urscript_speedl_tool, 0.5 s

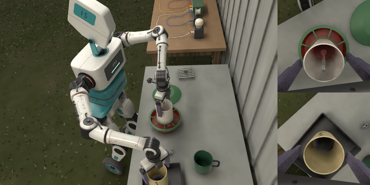R -66 1140 529, 0 100 0, 81 0 58, 128. L 4 1119 943, 0 100 0, 43 0 90, 128. Base. Camera 2049, -10 71 69, 99 14 0

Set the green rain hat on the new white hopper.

speedl(in_tool([0.047, 0.080, -0.119, 0.00, 0.00, -0.15]), a=5) # right
rq_move(105) # right
speedl(in_tool([0.019, 0.061, -0.156, 0.00, 0.00, 0.00]), a=5) # left
rq_move(80) # left
set_base([0.000, 0.000, 0.000])
